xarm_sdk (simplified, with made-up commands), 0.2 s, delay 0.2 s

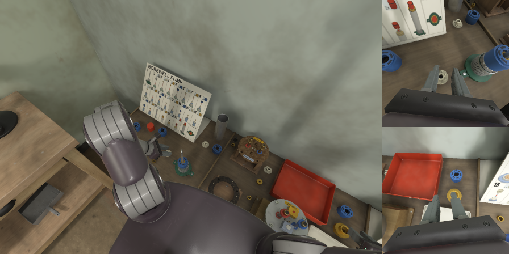R 296 -535 137, 62 6 -78, 10 -99 0, 29. L 347 320 49, 49 -46 -74, -68 -74 1, 32. Base. Head 24 56. Camera 6 28 921, 51 23 -83, 41 -91 0
right.set_servo_cartesian([296.3, -535.0, 137.2, 179.8, -38.8, 6.0])
right.set_gripper_position(259)
left.set_servo_cartesian([346.6, 320.0, 49.5, 179.4, -42.6, -42.3])
left.set_gripper_position(288)
base.move(0.0, 0.0, 0.0)
head.move(24.0, 56.0)

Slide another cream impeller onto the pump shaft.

right.set_servo_cartesian([267.9, -621.7, 90.7, 179.0, -37.3, -0.7])
left.set_servo_cartesian([346.7, 320.0, 49.4, 179.4, -42.6, -42.2])
base.move(0.0, 0.1, 0.0)
